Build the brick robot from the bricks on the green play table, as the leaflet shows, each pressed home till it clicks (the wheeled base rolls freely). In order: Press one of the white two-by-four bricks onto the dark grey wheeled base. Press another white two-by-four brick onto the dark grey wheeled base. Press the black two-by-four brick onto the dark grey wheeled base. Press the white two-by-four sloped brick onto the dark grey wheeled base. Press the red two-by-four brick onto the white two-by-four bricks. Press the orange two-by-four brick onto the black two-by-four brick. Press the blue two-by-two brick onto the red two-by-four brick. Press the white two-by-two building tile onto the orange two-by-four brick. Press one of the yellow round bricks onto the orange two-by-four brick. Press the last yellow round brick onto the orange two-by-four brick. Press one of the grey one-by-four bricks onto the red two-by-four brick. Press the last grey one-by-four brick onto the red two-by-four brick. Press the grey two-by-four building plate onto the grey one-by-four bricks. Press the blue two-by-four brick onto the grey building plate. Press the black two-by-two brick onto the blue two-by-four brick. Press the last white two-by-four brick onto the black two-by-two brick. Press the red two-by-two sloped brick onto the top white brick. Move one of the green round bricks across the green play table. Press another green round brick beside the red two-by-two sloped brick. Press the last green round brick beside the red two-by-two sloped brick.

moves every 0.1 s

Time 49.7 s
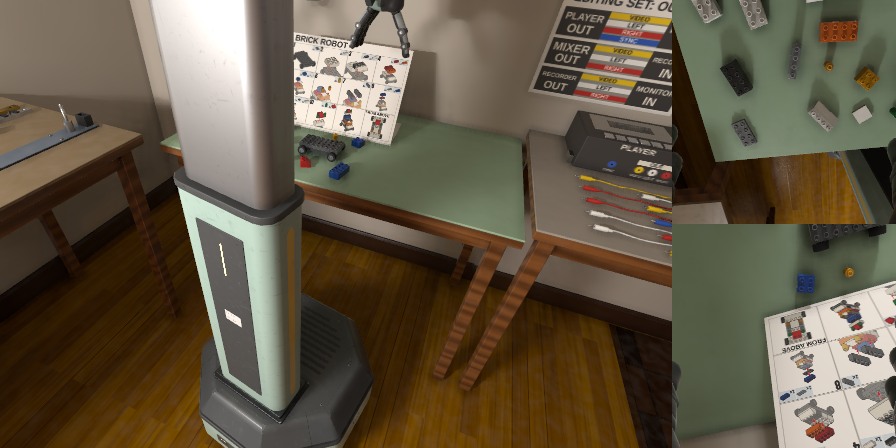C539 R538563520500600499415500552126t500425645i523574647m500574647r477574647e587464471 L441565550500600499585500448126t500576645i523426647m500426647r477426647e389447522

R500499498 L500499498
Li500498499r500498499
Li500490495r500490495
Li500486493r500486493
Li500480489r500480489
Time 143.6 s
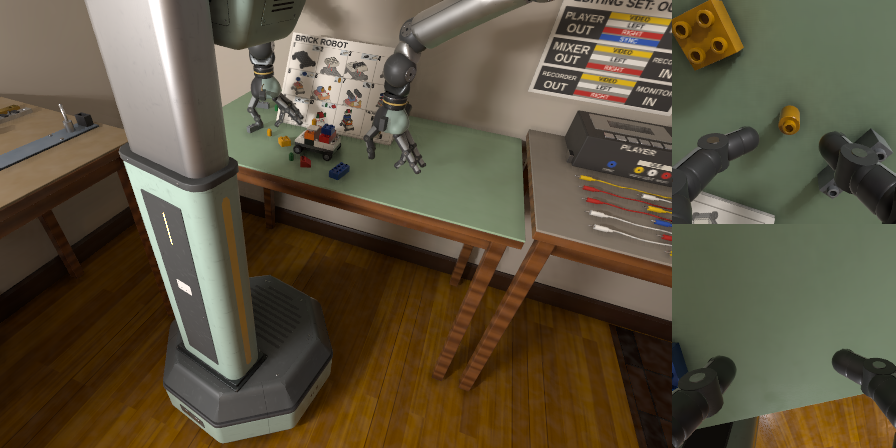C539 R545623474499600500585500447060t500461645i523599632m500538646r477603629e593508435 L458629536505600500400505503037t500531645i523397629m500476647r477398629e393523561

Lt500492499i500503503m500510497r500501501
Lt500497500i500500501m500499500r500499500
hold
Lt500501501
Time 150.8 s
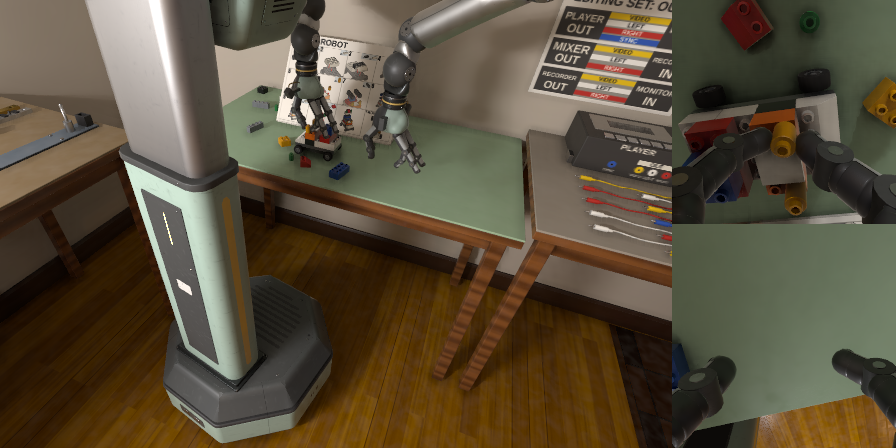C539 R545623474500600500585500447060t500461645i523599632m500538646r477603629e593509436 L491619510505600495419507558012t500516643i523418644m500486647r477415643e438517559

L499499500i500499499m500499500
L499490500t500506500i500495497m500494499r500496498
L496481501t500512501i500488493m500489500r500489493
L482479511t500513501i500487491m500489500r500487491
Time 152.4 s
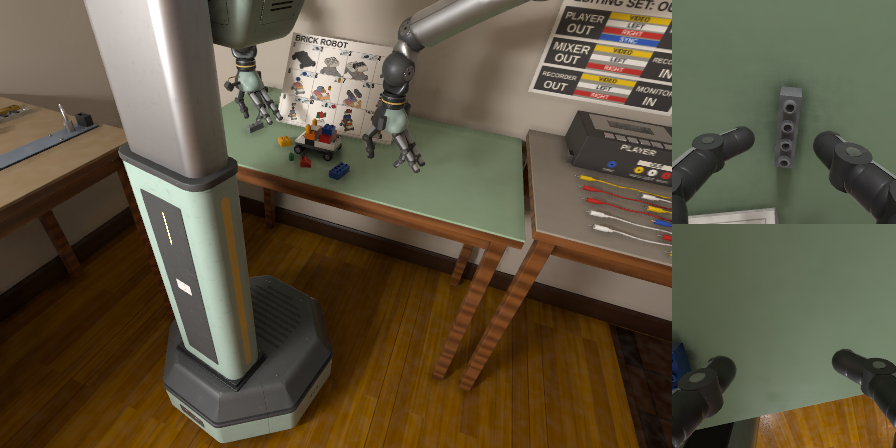C539 R545622474500600500585500447060t500461645i523599632m500538646r477603629e593508436 L443628543504600497418505557036t500528645i523398629m500474646r477397629e382512561

hold
hold
hold
hold
hold
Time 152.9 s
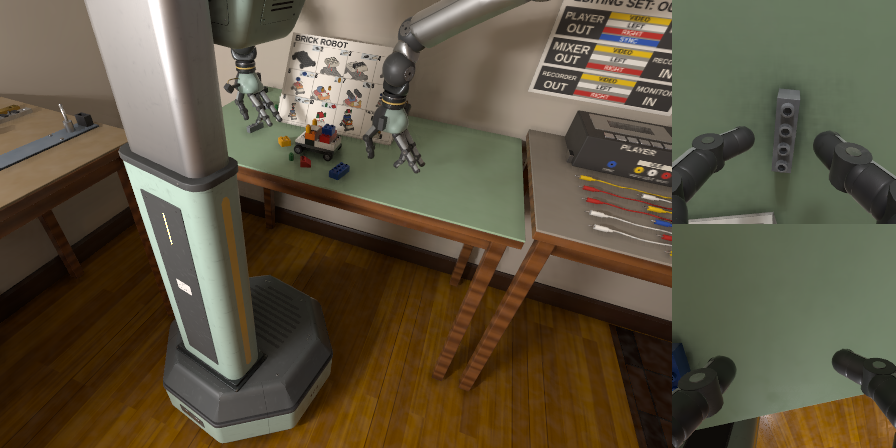C539 R545622474500600500585500447060t500461645i523599632m500538646r477603629e593508436 L443629543504600497418505557036t500528645i523398629m500474646r477397629e382513561

L501499499
hold
hold
hold
L500507500500501500500t500497500m500503500
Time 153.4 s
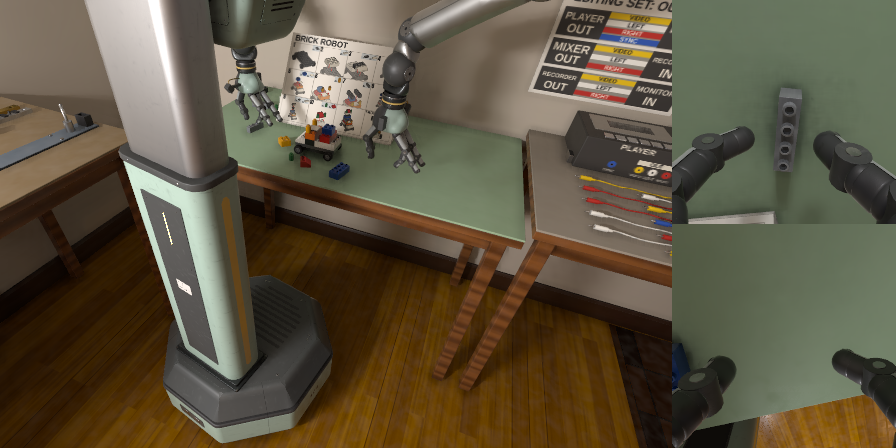C539 R545622474500600500585500447060t500461645i523599632m500538646r477603629e593508436 L443629543504600497418505557036t500528645i523398629m500474646r477397629e382513561

L500514500t500496500m500505500
L500514499t500496500
L499511499t500496500m500504500
L499506500t500496500m500504500
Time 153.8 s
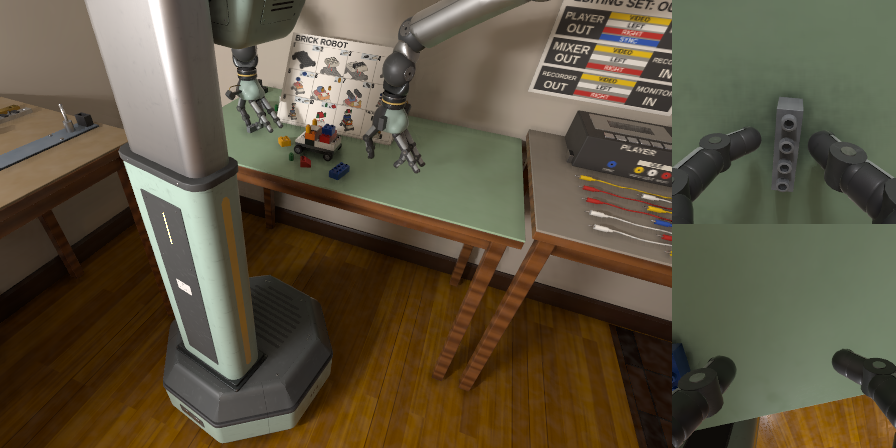C539 R545622474500600500585500447060t500461645i523599632m500538646r477603629e593508436 L443635543504600497419505558028t500524645i523398629m500478646r477397629e384516561

Lt500496500m500504500
Lt500496500m500504500
Lt500496500m500504500
L500499499t500496500m500504500
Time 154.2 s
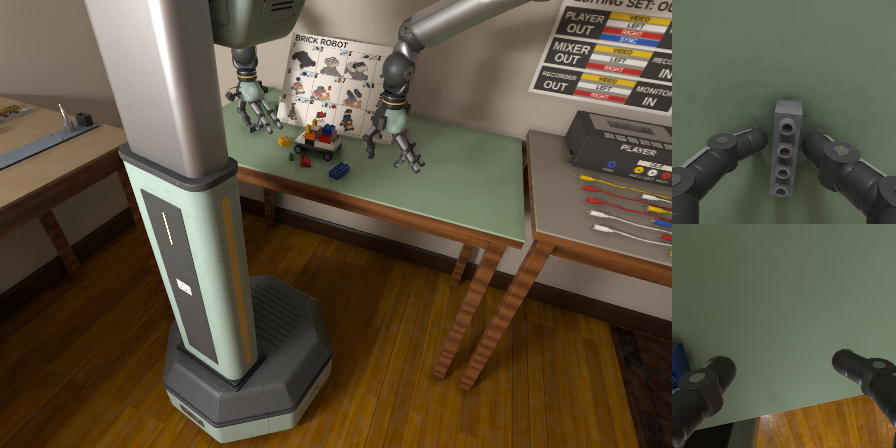C539 R545622474500600500585500447060t500461645i523599632m500538646r477603629e593508436 L443636543504600497419505558020t500520645i523398629m500482646r477397629e384516561

Lt500496500m500504500
Lt500496500m500504500
Lt500496500m500505500
Lt500497499m500506498
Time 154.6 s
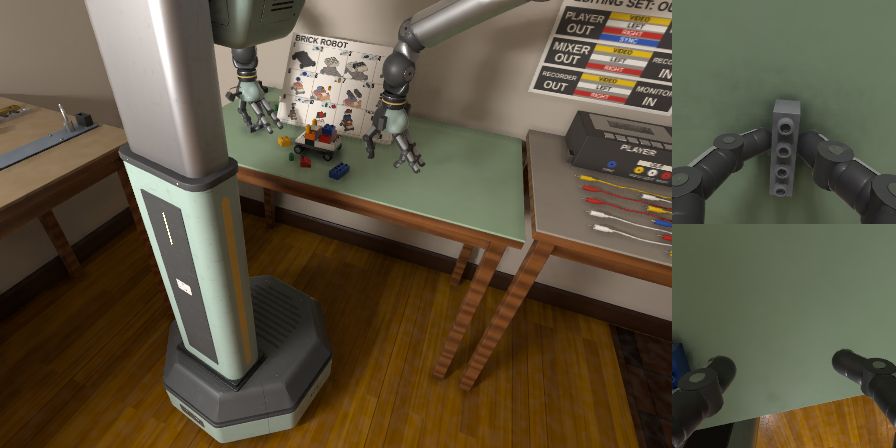C539 R545622474500600500585500447060t500461645i523599632m500538646r477603629e593508436 L443636543504600497419505558013t500517645i523398629m500486647r477397629e384516561

Lt500488495i500504504m500520491r500503502
Lt500479489i500506505m500532481r500506505
Lt500476487i500506505m500535477r500507505
Lt500475487i500506505m500535478r500506505
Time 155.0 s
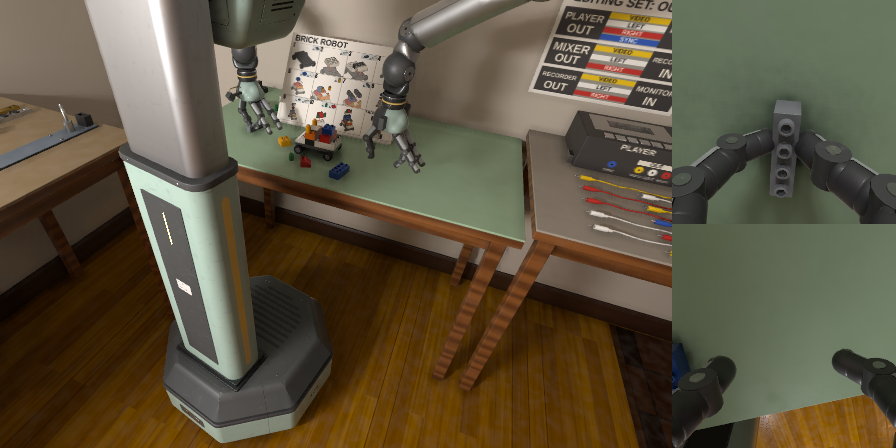C539 R545622474500600500585500447060t500461645i523599632m500538646r477603629e593508436 L443636543504600497419505558009t500515644i523402633m500488646r477402633e384516561

Lt500476488i500506505r500506505
Li500507505r500507505
L499498499
L499492499i500504503r500507504
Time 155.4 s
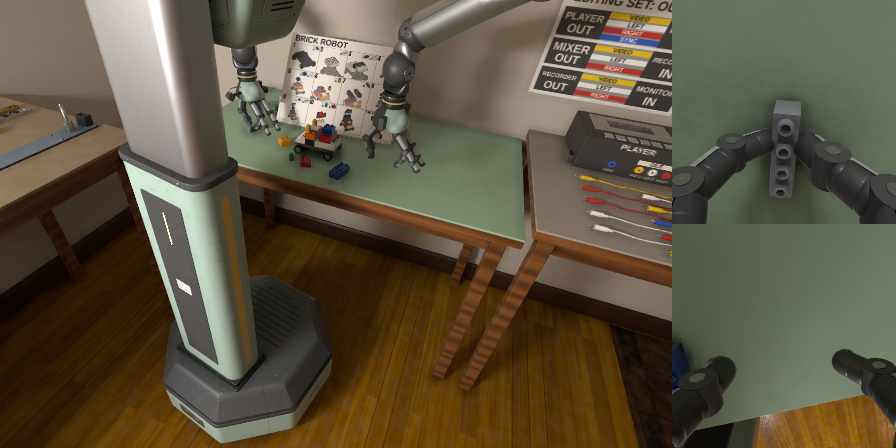C539 R545622474500600500585500447060t500461645i523599632m500538646r477603629e593508436 L443635543504600497419505558009t500515644i523410639m500488646r477410639e384516561

L501484499501501500500i500505503r500507504
L510471495500507500500r500507504
L521461491500513500500i500502501r500507504e517480509
L531463486500519500500i500502501e533481511
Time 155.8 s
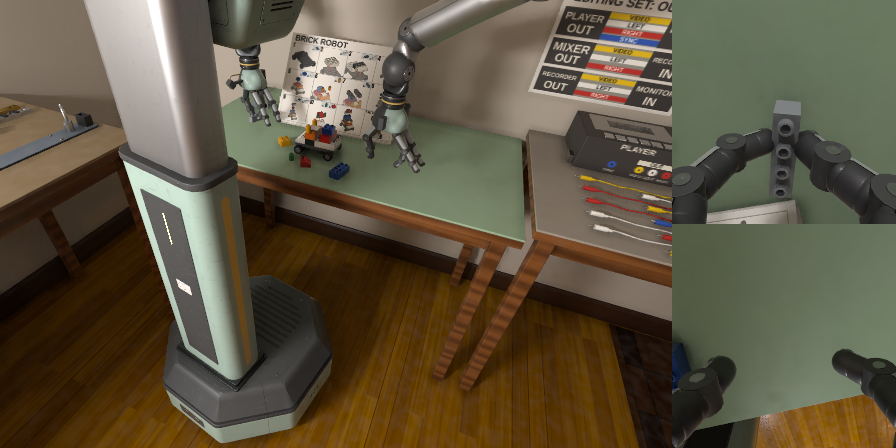C539 R545622474500600500585500447060t500461645i523599632m500538646r477603629e593509436 L446626542504600497423505564009t500515644i523414642m500488646r477416642e386511563

L539470483500524501500
L544477481500527501500i500503501r500502501
L544482481500528500500
L544484481500528500500i500503501
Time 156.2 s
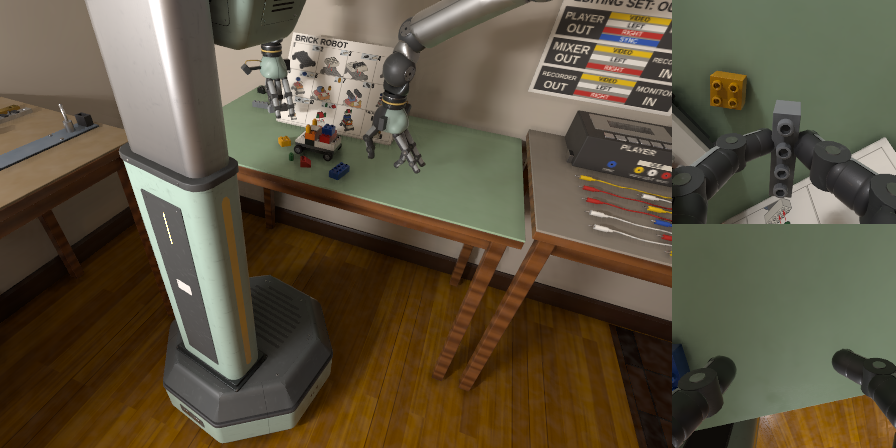C539 R545623474500600500585500447060t500461645i523599632m500538646r477603629e593509436 L466613534502600495456505590009t500515644i523417643m500488646r477420645e406506566

L544487481500528500500i500504502r500501500e556489498
L545490480500529500500i500505502
L546492481500529500500
L545495481500528500500r500501500
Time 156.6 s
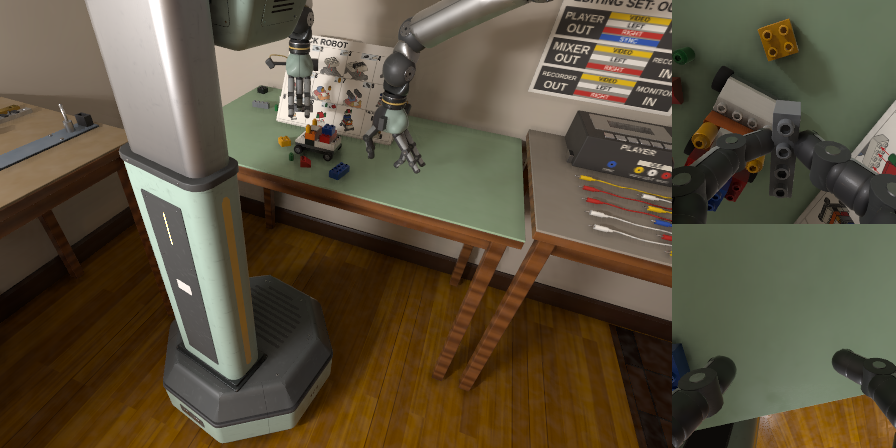C539 R545622474500600500585500447060t500461645i523599632m500538646r477603629e593509436 L483609526500600495493505600009t500515644i523421644m500488646r477421645e431502563

L542498482500527500500
L535503485500523499500
L526507488500517499500
L513506494500509499500
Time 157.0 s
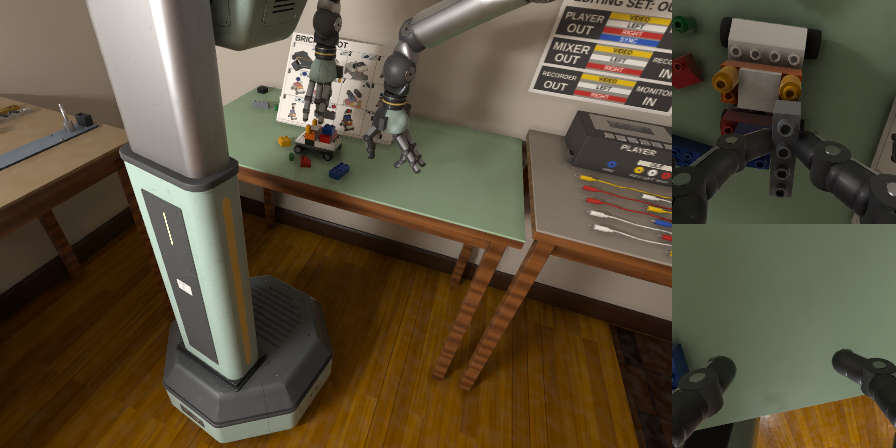C539 R545623474500600500585500447060t500461645i523599632m500538646r477603629e593509436 L501610519498600495531505595009t500515644i523422645m500488646r477422645e448503556

hold
hold
hold
hold
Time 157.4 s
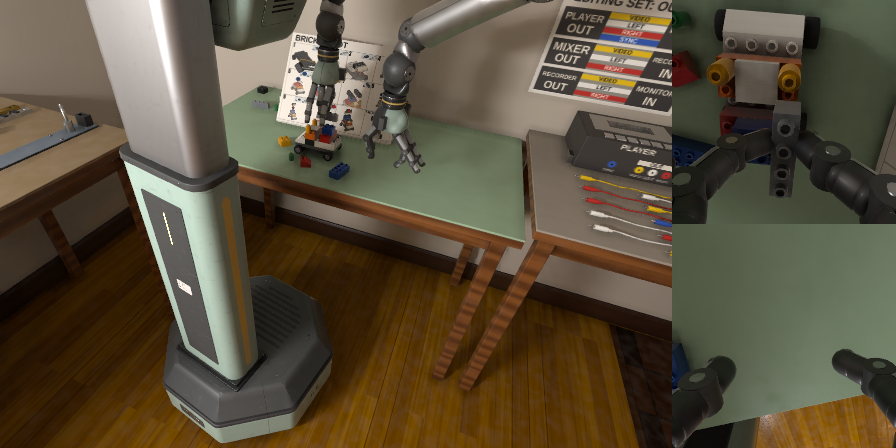C539 R545622474500600500585500447060t500461645i523599632m500538646r477603629e593509436 L503611518498600495535505593009t500515644i523422645m500488646r477422645e449503556

hold
L498500499
hold
hold
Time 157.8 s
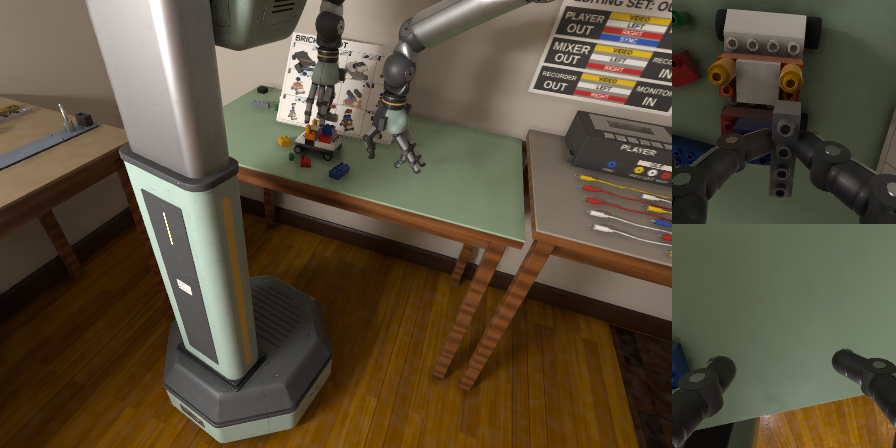C539 R545623474500600500585500447060t500461645i523599632m500538646r477603629e593509435 L503611518498600495535505593009t500515644i523422645m500488646r477422645e449503556

hold
L499506500
L499512501
L499514500
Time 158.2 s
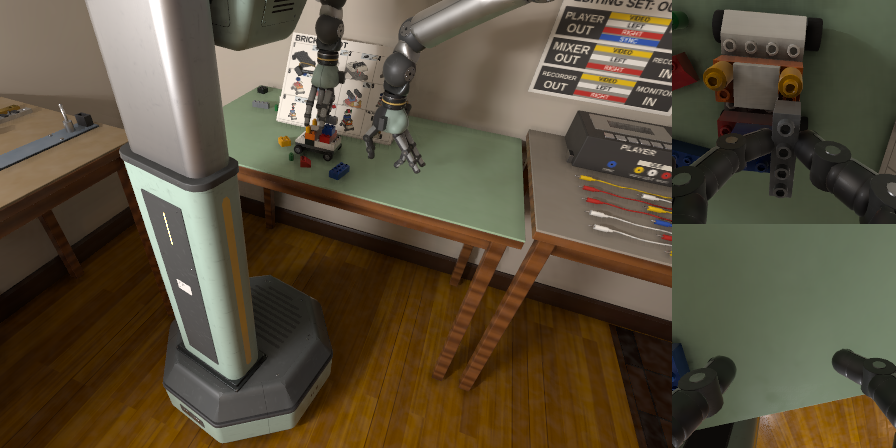C539 R545622474500600500585500447060t500461645i523599632m500538646r477603629e593509435 L503614518498600495535506593009t500515644i523422645m500488646r477422645e449505556

L498511500501501500500
L497506499
L498502499500500500500
L498501499
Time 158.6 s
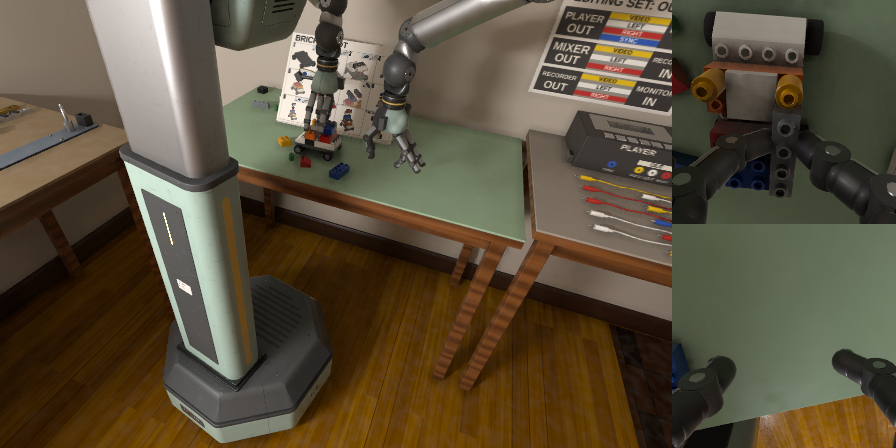C539 R545622474500600500585500447060t500461645i523599632m500538646r477603629e593509435 L502617518498600495536505593009t500515644i523422645m500488646r477422645e450507555

L499502500e502498499
L499504500
L498505499
L497507500
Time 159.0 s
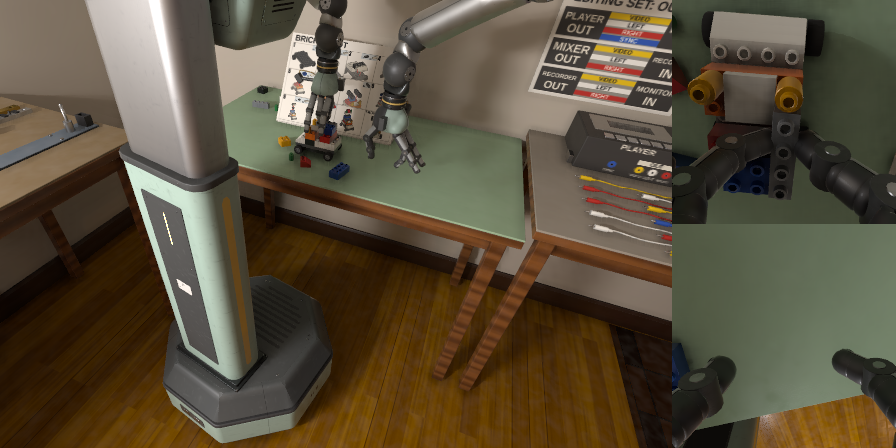C539 R545622474500600500585500447060t500461645i523599632m500538646r477603629e593509436 L503618518498600495536505593009t500514644i523422645m500488646r477422645e451507555

L496508500
hold
hold
L497506499
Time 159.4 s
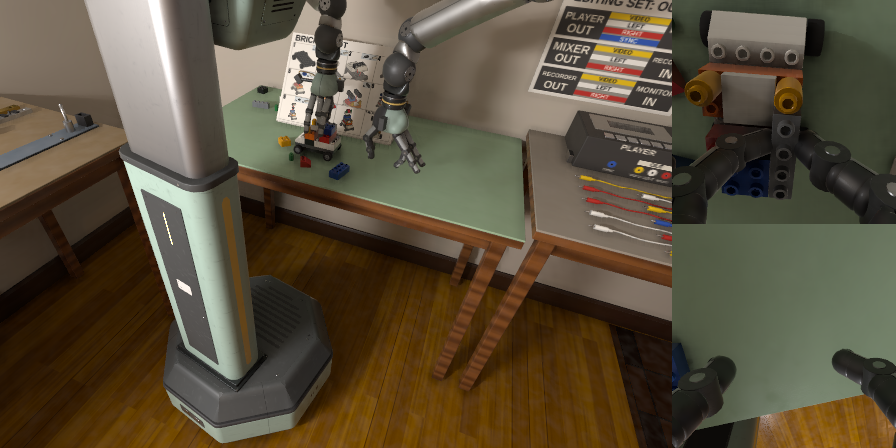C539 R545622474500600500585500447060t500461645i523599632m500538646r477603629e593509436 L502619518498600495536505593008t500514644i523422645m500488645r477422645e450508555

hold
hold
hold
L498503499t500482492m500528486
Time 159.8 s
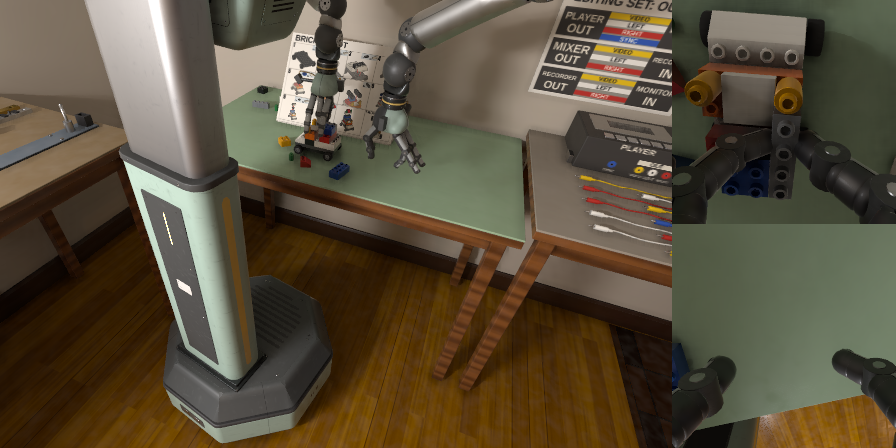C539 R545623474500600500585500447060t500461645i523599632m500538646r477603629e593509436 L503619518498600495536505593008t500514644i523422645m500488645r477422645e450508555

L498500499t500494498m500510497
L498500499t500501500m500501500
Lm500500499
Lm500500499
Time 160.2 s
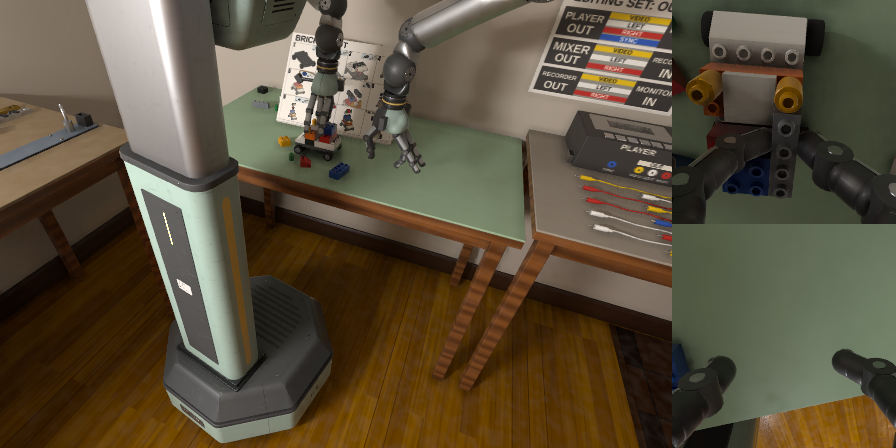C539 R545623474500600500585500447060t500461645i523599632m500538646r477603629e593509436 L503618518498600495536505593012t500516644i523422645m500486646r477422645e451507555

L498499500t500500499m500500499
L499490500t500502500m500498500
L495481501t500507500i500492496m500492500r500492496
L477480511500499500500t500512500i500486492m500487500r500486492
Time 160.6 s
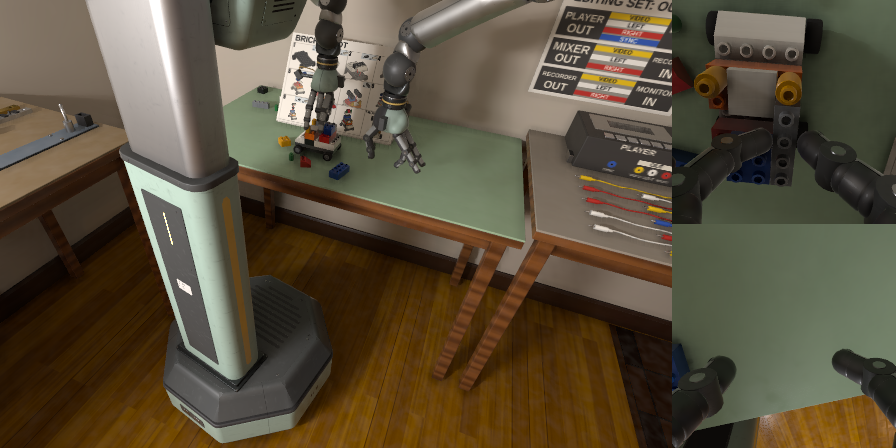C539 R545622474500600500585500447060t500461645i523599632m500538646r477603629e593509436 L502615519498600495536505593017t500518644i523421644m500484646r477421644e449505556

L458485522500498500500t500509501i500486492m500489501r500486492
L449492531500497500500i500484490m500494501r500487492
L448497536500497500500i500488491r500490493e444489517
L451501539500497500500i500490493r500492494e447491512
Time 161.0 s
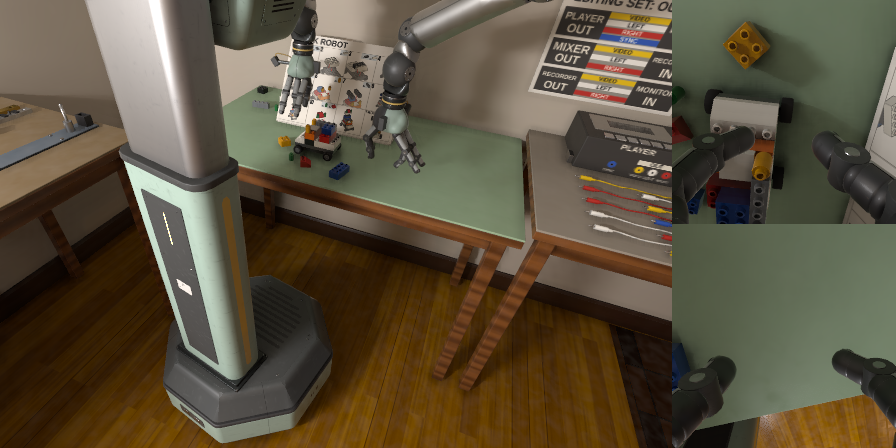C539 R545622474500600500585500447060t500461645i523599632m500538646r477603629e593509436 L482611531498600495532505595035t500527645i523403634m500474647r477405635e428500564

L454503541500497500500r500493494e447494508
L457504544500497500500r500495496
L460505546500497500500i500499499
L462507550500497500500r500498499
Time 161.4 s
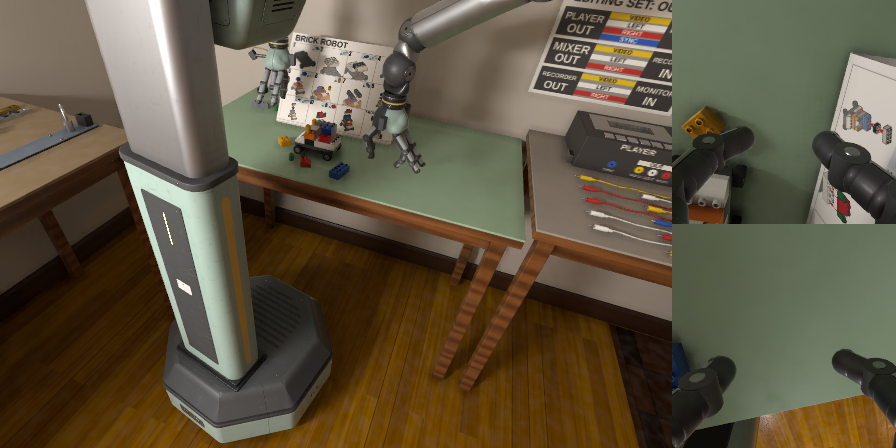C539 R545622474500600500585500447060t500461645i523599632m500538646r477603629e593509435 L463613551499600495528505596035t500527645i523398630m500474647r477398629e404498566

L466509551500497500500e465509496
L469511552
L472513553501497500500
L477516554501497500500
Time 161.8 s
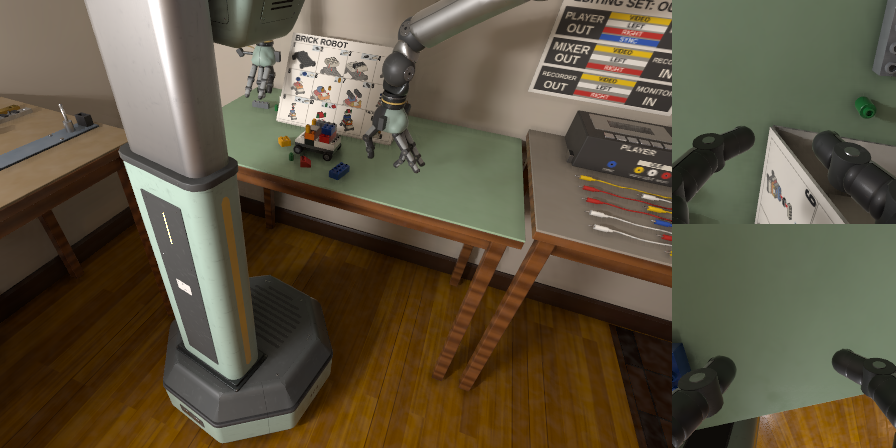C539 R545622474500600500585500447060t500461645i523599632m500538646r477603629e593508436 L451617571499600494525506597035t500527645i523397629m500474647r477397629e392501565

L481520552501497500500
L488524541501498500500
L492525529
L497515515
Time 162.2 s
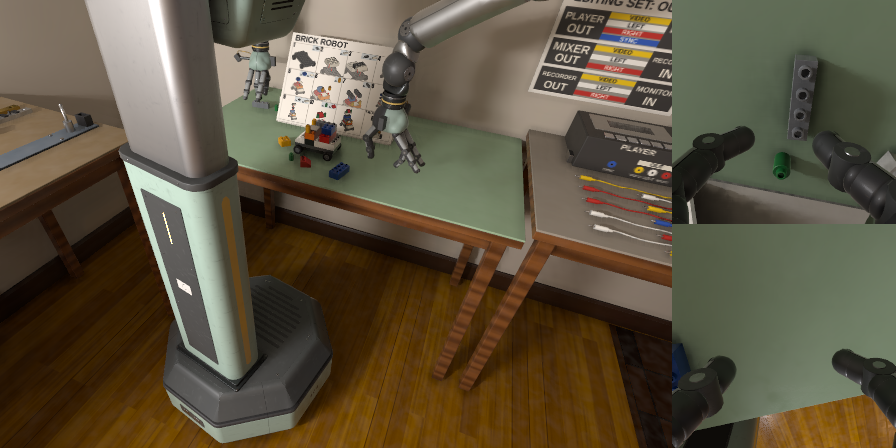C539 R545622474500600500585500447060t500461645i523599632m500538646r477603629e593508436 L444628593499600494521506598035t500527645i523397629m500474647r477397629e397507565

hold
L500499499
hold
L500501499t500498500m500502500
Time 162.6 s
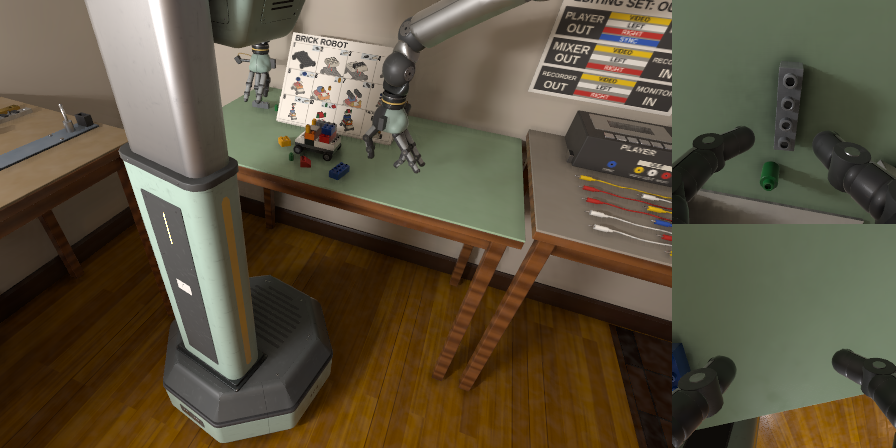C539 R545622474500600500585500447060t500461645i523599632m500538646r477603629e593508436 L444629594499600495521505598035t500527645i523397629m500474647r477397629e397508565

L500507499t500495500m500505500
L500513498m500505500
L500513498t500495500m500505500
L500511499t500495500m500505500
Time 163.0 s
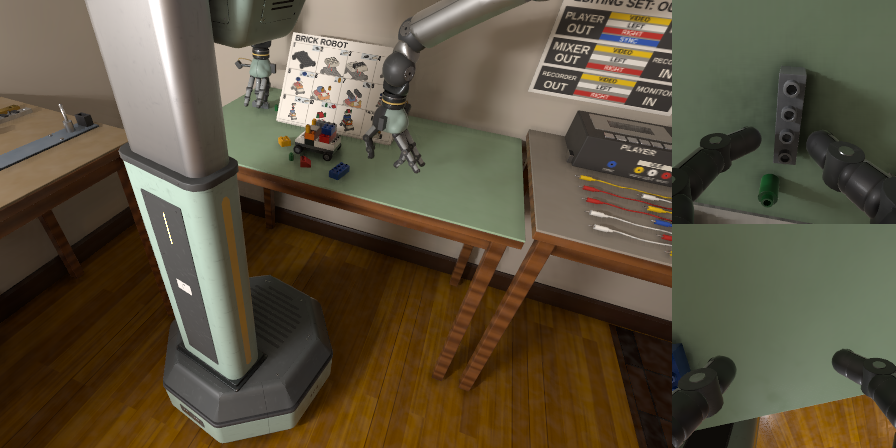C539 R545622474500600500585500447060t500461645i523599632m500538646r477603629e593508436 L444634594499600495521505598026t500523645i523397629m500479647r477397629e399511565

L499506499t500495500m500505500
Lt500495500m500505500
Lt500495500m500505500
Lt500495500m500505500
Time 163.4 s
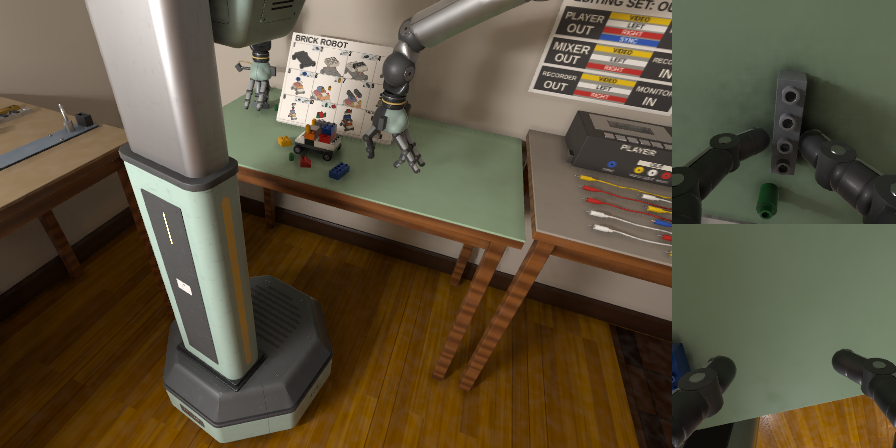C539 R545622474500600500585500447060t500461645i523599632m500538646r477603629e593508436 L444636594499600495521505598016t500518645i523397629m500484647r477397629e400512565

Lt500495500m500505500
Lt500499499m500502499
Lt500491496i500503503m500516493r500502501
L500499499t500482491i500506505m500529484r500505504
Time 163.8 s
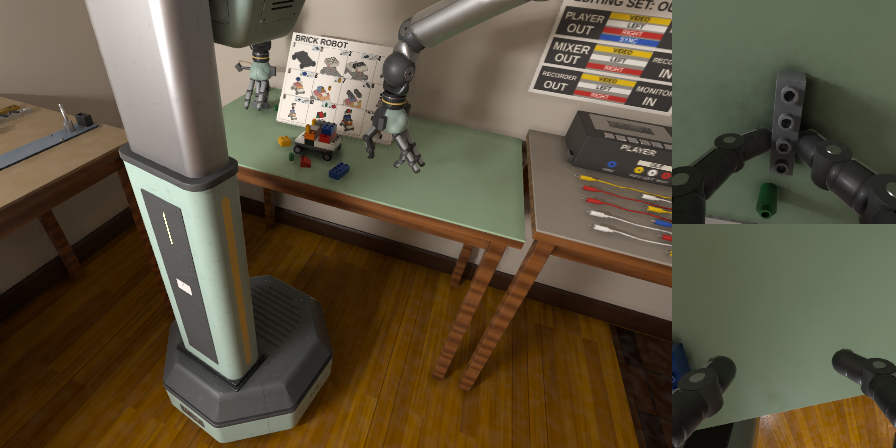C539 R545622474500600500585500447060t500461645i523599632m500538646r477603629e593508436 L444636594499600495521505598011t500515645i523398630m500487646r477399630e400512565

Lt500475487m500537477r500506505
Li500506505m500535478r500506505
Li500506505r500506505
L500499499i500507505m500535478r500506505
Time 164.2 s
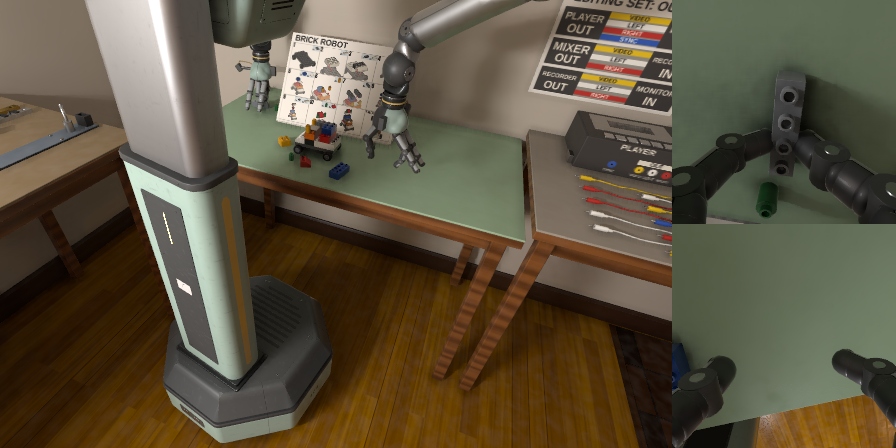C539 R545622474500600500585500447060t500461645i523599632m500538646r477603629e593508436 L444636594499600495521505598009t500514644i523405636m500488646r477405636e400512565

Lr500507505
Li500505503r500507504
Li500506504r500504502
Li500507504r500504502
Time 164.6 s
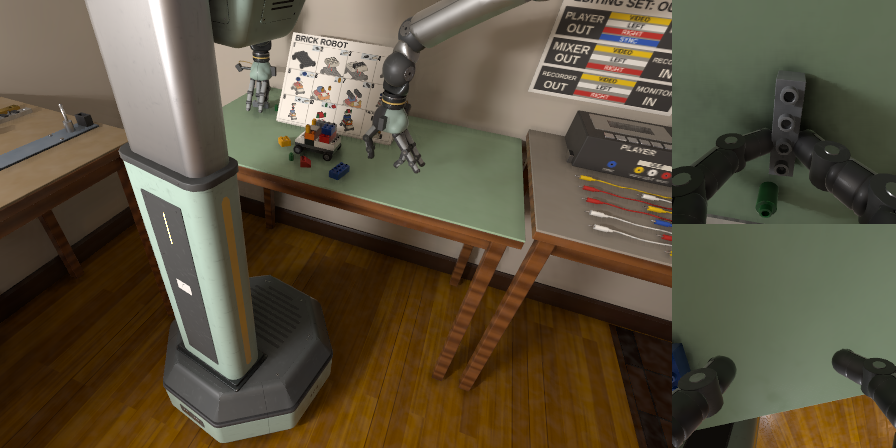C539 R545622474500600500585500447060t500461645i523599632m500538646r477603629e593508436 L444636594499600495521505598009t500514644i523411640m500488646r477413641e400512565

L500495499r500506503
L500488499
L500477493500506500500i500503501r500506503
L502464480500516500500i500503501r500505502
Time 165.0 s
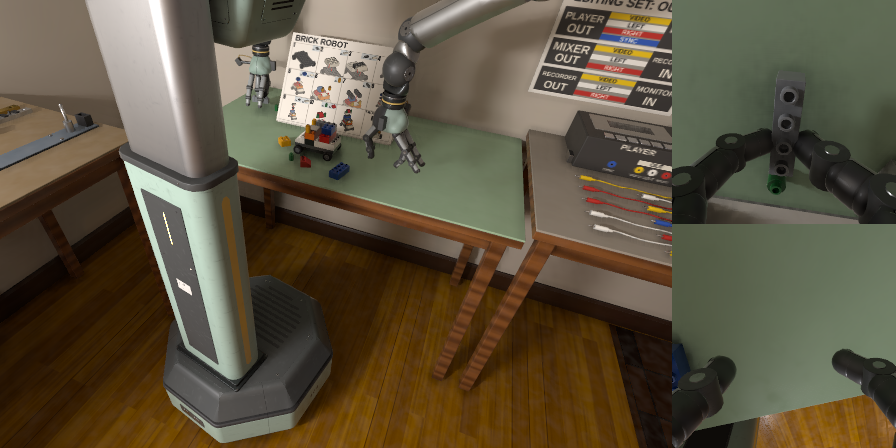C539 R545622474500600500585500447060t500461645i523599632m500538646r477603629e593508436 L444629592499600495528505596009t500514644i523418644m500488646r477419644e397509565

L504461469500525500500e485478501
L507468462500531500500i500503501r500503501e490482500
L510477459500535501500e494494499
L512483459500537501500e503496501
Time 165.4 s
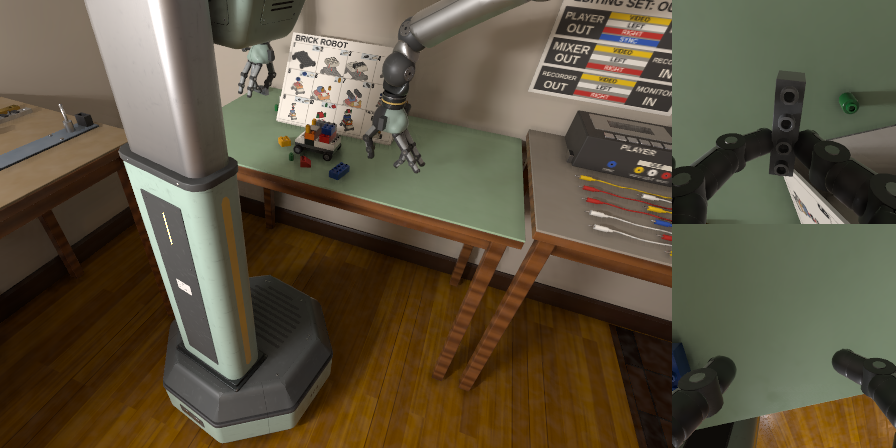C539 R545622474500600500585500447060t500461645i523599632m500538646r477603629e593508436 L448616576496600497569505572009t500514644i523422645m500488646r477422645e391501565

L513487459499538501500
L516487460500538500500
L516490460500538500500
L517491460500538500500
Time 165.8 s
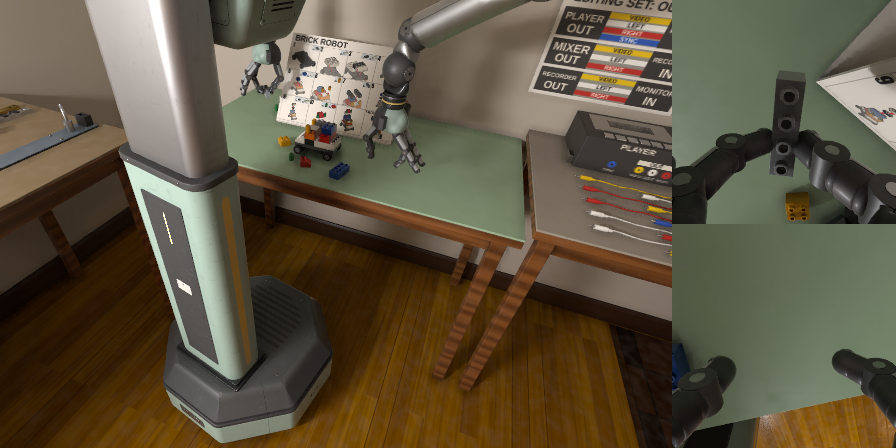C539 R545622474500600500585500447060t500461645i523599632m500538646r477603629e593508436 L453611560495600499596505528009t500514644i523422645m500488646r477422645e396498566

L518492462499537500500
L520493462499538501500e535494502
L521495463500538500500e538492501
L523495464500538500500e540494499
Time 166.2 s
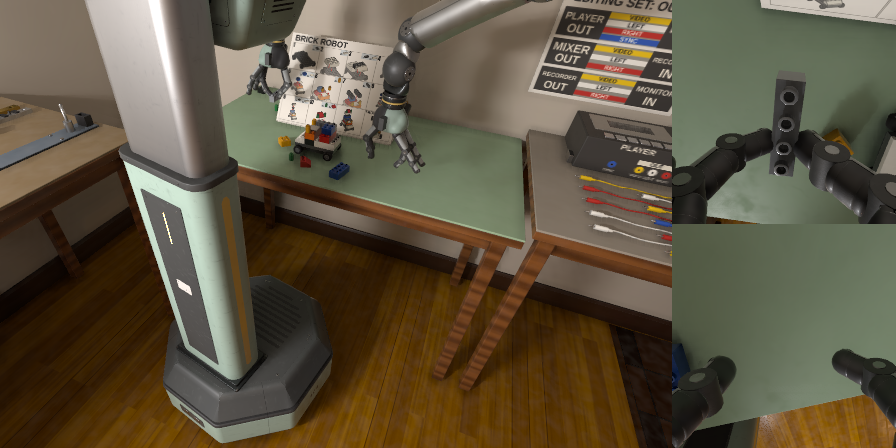C539 R545622474500600500585500447060t500461645i523599632m500538646r477603629e593509436 L463608542495600502593505464009t500514644i523422645m500488646r477422645e410495566

L523496465500538500500
L524497465500538500500
L526497466500538500500
L527498467500538500500
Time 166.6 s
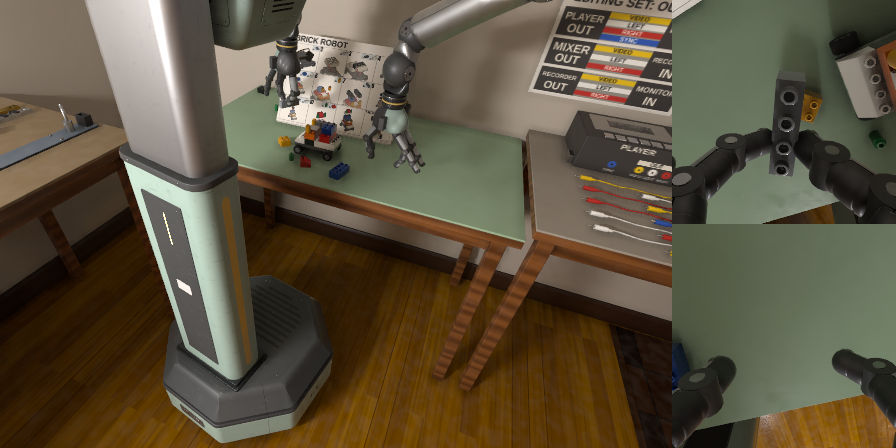C539 R545622474500600500585500447060t500461645i523599632m500538646r477603629e593509436 L475607527497600505557506418009t500514644i523422645m500488646r477422645e428494564

L528499469500538500500
L529500470500538500500
L530501470500537500500
L531502471500538499500
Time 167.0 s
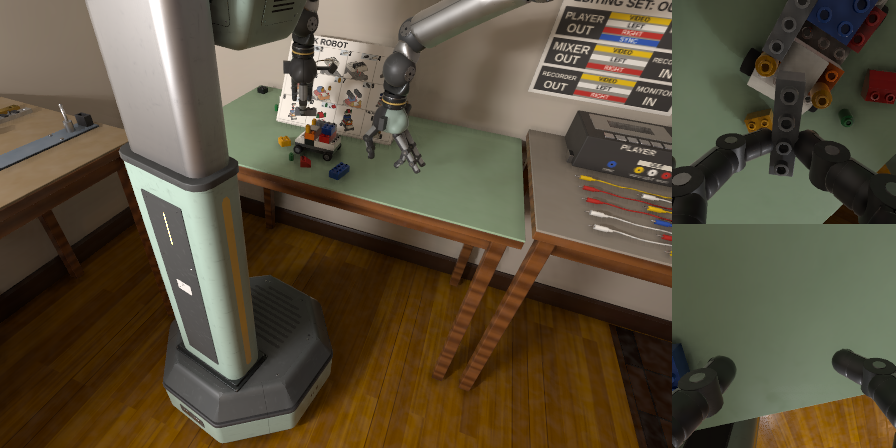C539 R545622474500600500585500447060t500461645i523599632m500538646r477603629e593509436 L486608516499600506510506401009t500514644i523422645m500488646r477422645e447494557

L530505475500535499500e535499480
L527508480500529500500
L519507487500519500500
L507504495499508499500
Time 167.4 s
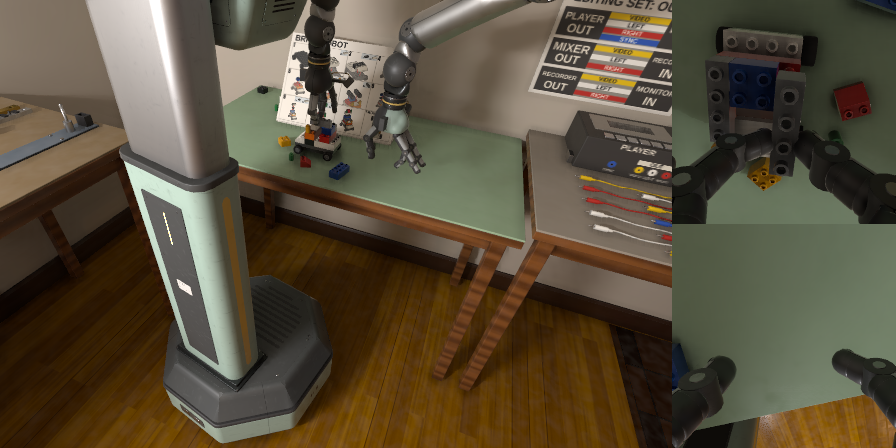C539 R545623474500600500585500447060t500461645i523599632m500538646r477603629e593509436 L499611506501600505465505406009t500514644i523422645m500488646r477422645e460495549

L500500500499502499500
hold
hold
hold
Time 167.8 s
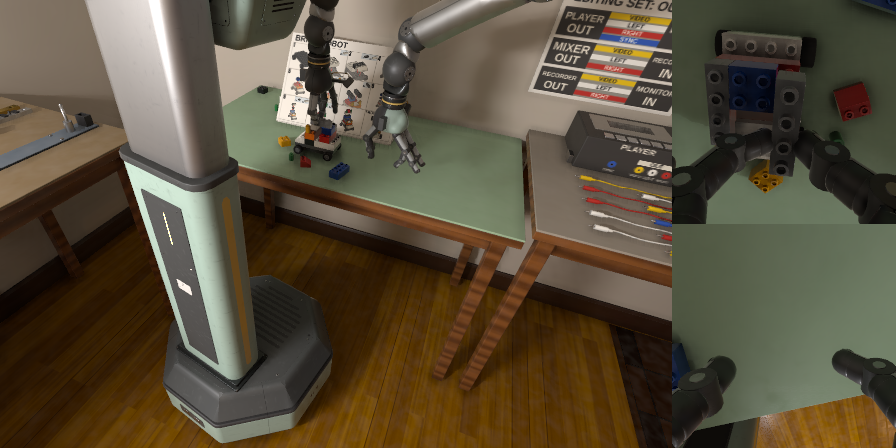C539 R545622474500600500585500447060t500461645i523599632m500538646r477603629e593509436 L499611507502600504465505406009t500514644i523422645m500488646r477422645e460495549

L498500499501499500500
L497502500500498500500
L497507500
L498511501
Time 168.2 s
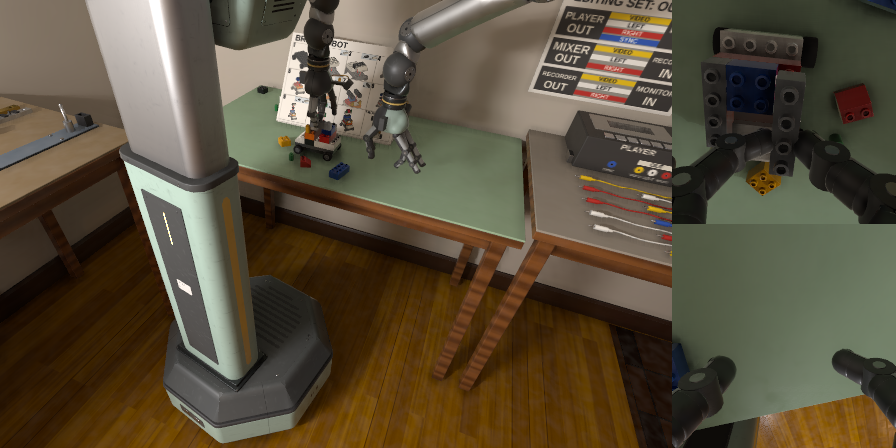C539 R545622474500600500585500447060t500461645i523599632m500538646r477603629e593509436 L498613507502600505467505406009t500514644i523422645m500488646r477422645e460496550

L498512500
L498510500
L499506501
hold
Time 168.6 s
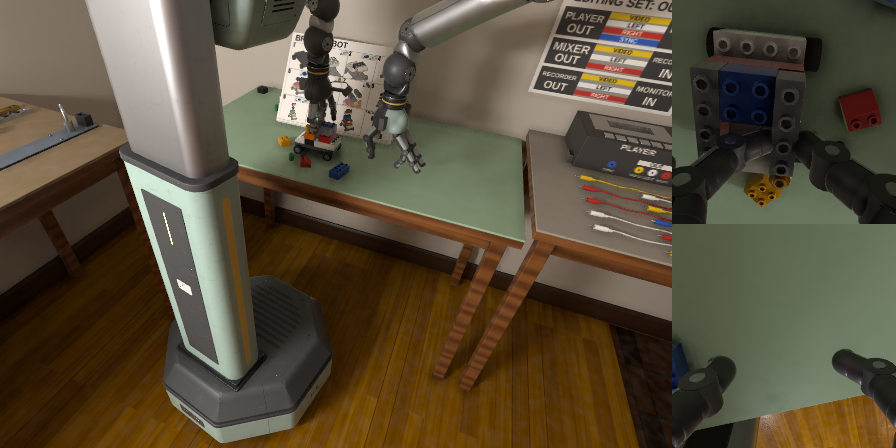C539 R545622474500600500585500447060t500461645i523599632m500538646r477603629e593509436 L498617507502600505467505406009t500514644i523422645m500488646r477422645e460499549

L498501500
L498503499
L498504499
L498505499
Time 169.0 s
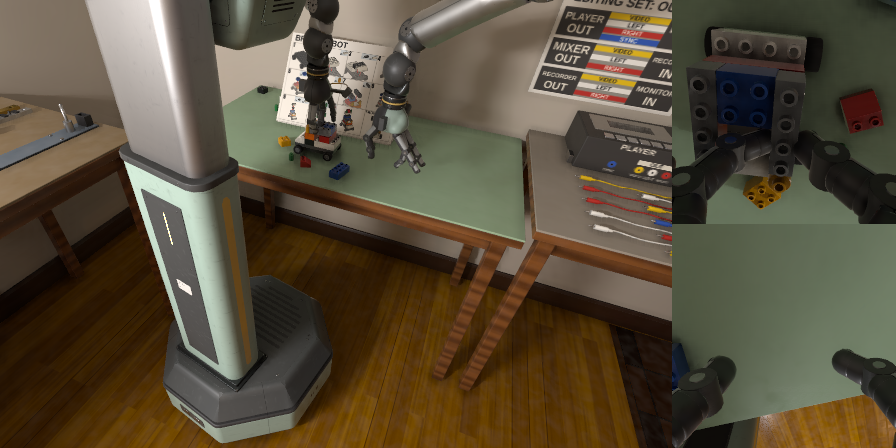C539 R545622474500600500585500447060t500461645i523599632m500538646r477603629e593509436 L498618507502600505467505406009t500514644i523422645m500488646r477422645e460500549

L498507499
L498507500
L498506500
hold
